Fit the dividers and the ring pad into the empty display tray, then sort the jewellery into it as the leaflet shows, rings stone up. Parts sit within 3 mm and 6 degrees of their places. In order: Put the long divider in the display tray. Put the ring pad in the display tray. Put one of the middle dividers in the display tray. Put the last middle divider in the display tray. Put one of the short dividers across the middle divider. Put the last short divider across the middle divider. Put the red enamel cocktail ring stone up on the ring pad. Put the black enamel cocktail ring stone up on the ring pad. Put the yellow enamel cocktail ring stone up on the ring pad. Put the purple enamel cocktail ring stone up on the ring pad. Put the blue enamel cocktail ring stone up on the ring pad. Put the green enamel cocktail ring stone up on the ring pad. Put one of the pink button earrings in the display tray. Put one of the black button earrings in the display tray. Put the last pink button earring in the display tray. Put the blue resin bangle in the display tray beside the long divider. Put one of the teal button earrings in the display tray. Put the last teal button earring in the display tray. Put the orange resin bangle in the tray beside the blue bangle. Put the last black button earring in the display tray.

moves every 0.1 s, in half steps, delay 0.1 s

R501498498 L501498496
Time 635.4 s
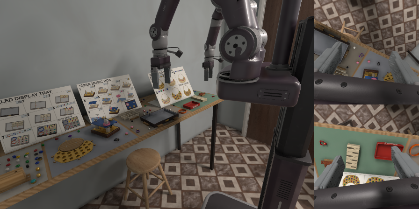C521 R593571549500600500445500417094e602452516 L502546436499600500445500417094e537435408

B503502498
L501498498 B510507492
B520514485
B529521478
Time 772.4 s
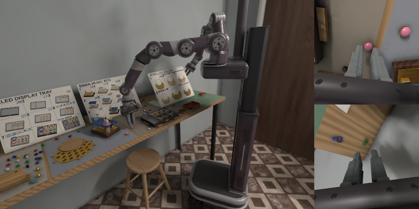C521 R566587664442578523419442492020e607488608 L449616475500600500422500438018e496507475

R504536499561452486500e501528504
R507548498561454480500
R507560498559454475500e497552501
R507566498557456474500
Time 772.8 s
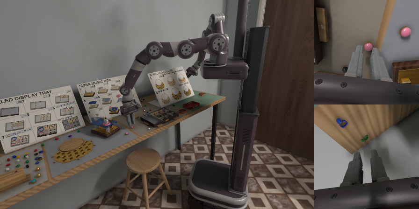C521 R567596665440572535426467442020e607497609 L449616475500600500422500438018e496507475

R507572498545466477500
R505568497533476482500e493554521
R503552497518486489500
R503534499508496496500e494522523
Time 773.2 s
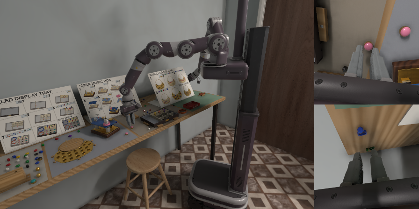C521 R568611665441569542440498420020e607509611 L449615475500600500422500438018e496507475

R503516499503500499500e496510513
Re496502505
hold
hold
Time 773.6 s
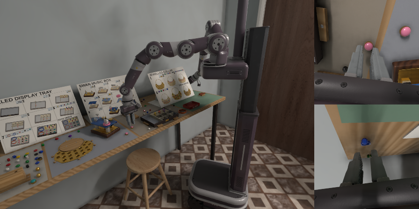C521 R568614665442569543441500420020e606510613 L449615475500600500422500438018e496507475

R501500498
hold
hold
R501504498
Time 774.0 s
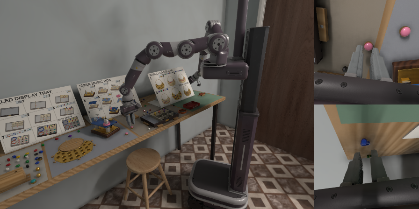C521 R568614665442569543441500420020e606510613 L449615475500600500422500438018e496507475

R501512498
R501518498500498500500
R503522499
R503520499
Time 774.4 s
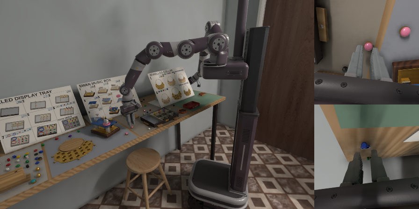C521 R568617664441569542441500419020e606514614 L449615475500600500422500438018e496507475

R502514501
R501506498
hold
hold
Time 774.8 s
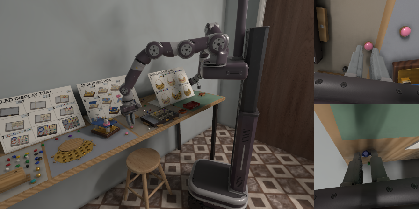C521 R568620664441569542441500419020e606516614 L449615475500600500422500438018e496507475

R503498499500500500480
hold
hold
R501498498
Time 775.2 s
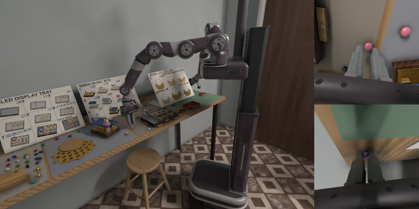C521 R568620664441569542441500419011e606516614 L449615475500600500422500438018e496507475

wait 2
R504478495
R509456490499498497500
R527444475496492492500
R544444456492486487500
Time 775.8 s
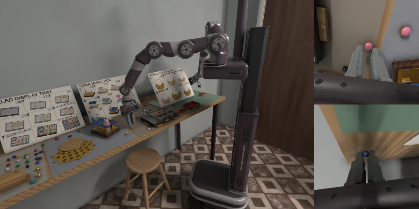C521 R569614663442570541442500418011e608508612 L449615475500600500422500438018e496507475

R557450437490478480500e525414495 Le498502499
R562456421489472475500
R555462411490468473500e518420491 Le498502499
R543464402490462472500
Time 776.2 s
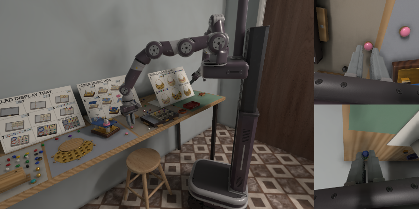C521 R581604648448581528457503410011e613489610 L449615475500600500422500438018e496507475

R528464396493454470500
R515466391495446471500
R499472394499438472500
R489476399501432473500
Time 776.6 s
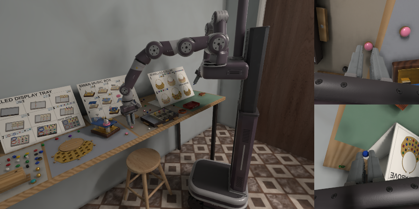C521 R586597627460591509491506401011e610475602 L449615475500600500422500438018e496507475

R482480408504428476500
R475484416507426479500
R470488425510424482500
R466492432511420485500
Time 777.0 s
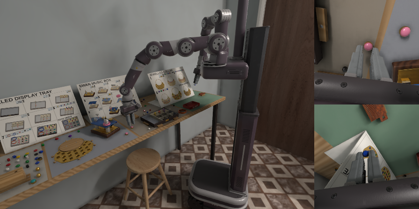C521 R581593608477597497544507411011e600469593 L449616475500600500422500438018e496507475

R462494437514420488500
R456494441518418491500
R451496444518418495500
R449496445517418499500
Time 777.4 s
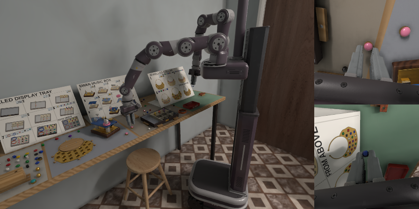C521 R572592595488599498588510453011e591467583 L449616475500600500422500438018e496507475

R444496446518418502500
R443496448519424506500
R457498458513444506500
R473496474507466504500
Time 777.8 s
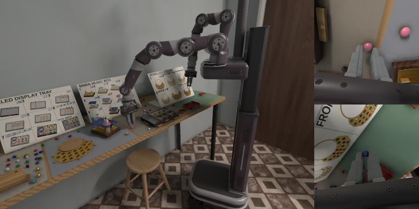C521 R561592584486599505599513509011e586468572 L449616475500600501422500438018e496507475

R482496486505478504500
R483496488505480504500
R484498484505480504500
R482498484505478504500
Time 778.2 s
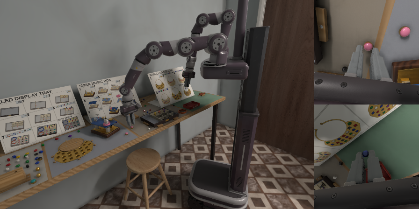C521 R556591580483598507595514527011e586468570 L449616475500600500422500438018e496507475

R484498484505480504500
R478500478506472508500e491504489
R455498458510450514500e475502479
R430496433515430520500e449502469 Le499502502
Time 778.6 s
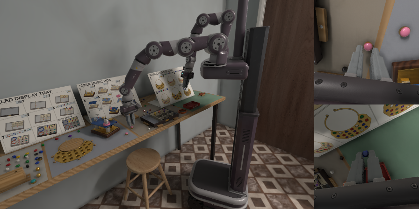C521 R551591576478597508588516545011e582468566 L449616475500600501422500438018e496507475

R421496421514426521500e445504461
R417496420511428523500e461514464
R419496419509430524500e471520467
R422500417509434524500
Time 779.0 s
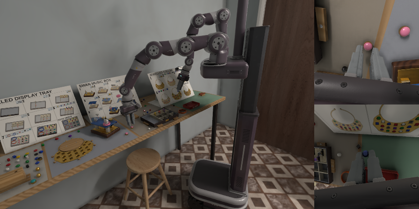C521 R534591560461592502549519585011e572471558 L449616475500600501422500438018e496507475

R422502417508436521500
R424506418507438517500
R423512420508440515500
R424518423508442515500
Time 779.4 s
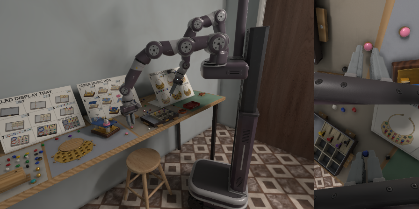C521 R517593542452587487503516599011e566478552 L449616475500600501422500438018e496507475

R424522423508442515500
R426528423508444513500
R429532428510446514500
R435536436510450514500
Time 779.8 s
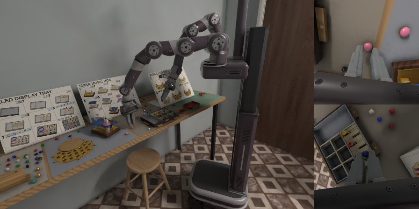C521 R500599525453584472461509592011e555489547 L449616475500600501422500438018e496507475

R449538452507462511500
R464538467505474510500
R484532484502486507500
R497522497
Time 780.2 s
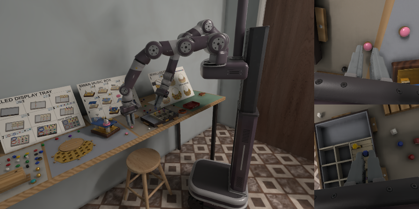C521 R490608515456582465439501579011e548500544 L449616475500600501422500438018e496507475

R499510502
hold
hold
hold
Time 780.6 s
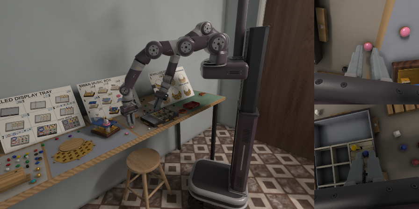C521 R489611515455582464438500578011e548502544 L449616475500600501422500438018e496507475

hold
hold
R505498504
hold
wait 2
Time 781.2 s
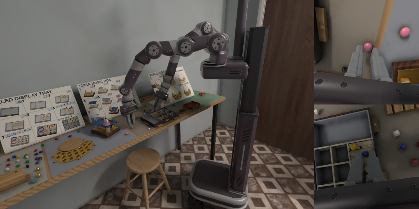C521 R490611515455582464438500578011e548502544 L449616475500600501422500438018e496507475

R502502501502500501500
R501506503503500499500
R501506503
R502506501
